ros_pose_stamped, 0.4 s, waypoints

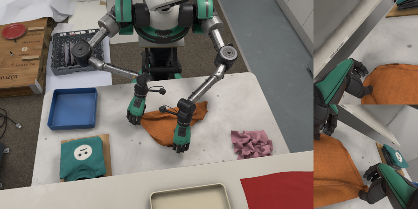R 568 -134 27, -3 1 -100, 93 -38 -3, 40, tips 15 20 124, 21 74 125, 4 74 125, -13 75 121, -28 77 109. L 710 41 26, -9 2 -100, -98 20 9, 36, tips 15 -21 125, 21 -73 126, 4 -73 126, -12 -73 122, -27 -75 110. Base. Camera 1158 -92 1093, -53 4 -85, 4 100 2
right_pose: {position: {x: 0.5684, y: -0.1344, z: 0.0265}, orientation: {x: -0.829, y: -0.558, z: 0.008, w: 0.011}}
right_gripper: {position: 0.0397}
right_thumb: {thumb_x: 0.0151, thumb_y: 0.0196, thumb_z: 0.1242}
right_index: {index_x: 0.0212, index_y: 0.0744, index_z: 0.1254}
right_middle: {middle_x: 0.0039, middle_y: 0.0744, middle_z: 0.1253}
right_ring: {ring_x: -0.0128, ring_y: 0.0751, ring_z: 0.1214}
right_little: {little_x: -0.0276, little_y: 0.0766, little_z: 0.1093}
left_pose: {position: {x: 0.7097, y: 0.0408, z: 0.0256}, orientation: {x: 0.632, y: -0.773, z: -0.036, w: 0.027}}
left_gripper: {position: 0.0364}
left_thumb: {thumb_x: 0.0147, thumb_y: -0.0212, thumb_z: 0.1250}
left_index: {index_x: 0.0208, index_y: -0.0725, index_z: 0.1257}
left_middle: {middle_x: 0.0038, middle_y: -0.0727, middle_z: 0.1257}
left_ring: {ring_x: -0.0125, ring_y: -0.0729, ring_z: 0.1218}
left_little: {little_x: -0.0274, little_y: -0.0748, little_z: 0.1095}
base: {forward: 0.0000, left: 0.0000, turn_left: 0.000}

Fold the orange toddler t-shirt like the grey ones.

right_pose: {position: {x: 0.5684, y: -0.1344, z: 0.0157}, orientation: {x: -0.829, y: -0.559, z: 0.008, w: 0.011}}
right_thumb: {thumb_x: 0.0153, thumb_y: 0.0194, thumb_z: 0.1243}
right_little: {little_x: -0.0276, little_y: 0.0768, little_z: 0.1093}
left_pose: {position: {x: 0.7096, y: 0.0401, z: 0.0172}, orientation: {x: 0.632, y: -0.773, z: -0.036, w: 0.027}}
left_gripper: {position: 0.0367}
left_thumb: {thumb_x: 0.0145, thumb_y: -0.0214, thumb_z: 0.1250}
left_middle: {middle_x: 0.0037, middle_y: -0.0727, middle_z: 0.1257}
left_ring: {ring_x: -0.0125, ring_y: -0.0729, ring_z: 0.1219}
left_little: {little_x: -0.0273, little_y: -0.0746, little_z: 0.1095}
base: {forward: 0.0000, left: -0.0002, turn_left: 0.000}
